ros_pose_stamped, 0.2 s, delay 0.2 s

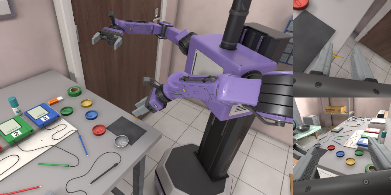R 506 -262 214, 49 87 -7, 87 -48 12, 94. L 431 28 39, 59 -38 -71, -51 -86 4, 36. Camera 607 590 534, -28 -75 -59, -95 32 5
right_pose: {position: {x: 0.5065, y: -0.2618, z: 0.2136}, orientation: {x: -0.608, y: -0.406, z: -0.608, w: 0.310}}
right_gripper: {position: 0.0940}
left_pose: {position: {x: 0.4311, y: 0.0277, z: 0.0390}, orientation: {x: 0.893, y: -0.237, z: 0.363, w: 0.118}}
left_gripper: {position: 0.0362}

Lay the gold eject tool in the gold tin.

right_pose: {position: {x: 0.5066, y: -0.2619, z: 0.2135}, orientation: {x: -0.608, y: -0.406, z: -0.608, w: 0.310}}
left_pose: {position: {x: 0.4325, y: 0.0254, z: 0.0384}, orientation: {x: 0.923, y: -0.075, z: 0.374, w: 0.046}}
